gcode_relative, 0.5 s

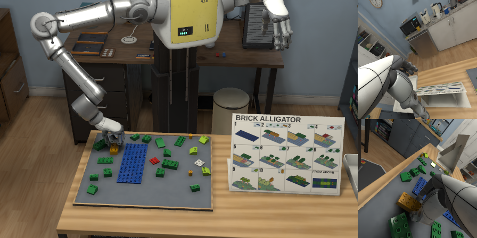R 311 -434 30, 0 0 -100, 37 93 0, 14, tips 15 28 134, 16 71 135, 7 47 79, -11 43 70. L 578 96 552, 0 0 -100, -100 0 0, 104, tips 9 10 133, 25 -112 135, 6 -113 135, -11 -113 131. Base. Camera 1781 -711 1222, -76 29 -58, 36 93 1

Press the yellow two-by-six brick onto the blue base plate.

T1 G91 G1 X13.4 Y5.6 Z15.7 A0.1 B0.0 C-0.3 S0.2
T1 M100 (thumb) 1.6 7.9 -3.7
T1 M100 (index) 1.2 -6.7 -2.8
T1 M100 (middle) 0.1 0.3 -4.6
T1 M100 (ring) 0.0 0.6 -4.3
